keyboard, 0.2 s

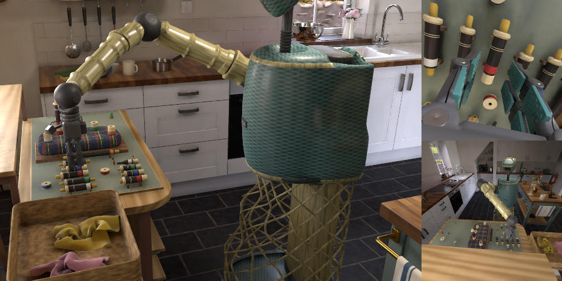R -471 647 1464, 1 100 0, -34 0 94, 43. Base. Camera 741, 0 36 93, 100 -1 0

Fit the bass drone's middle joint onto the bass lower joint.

> a1 r1 w1
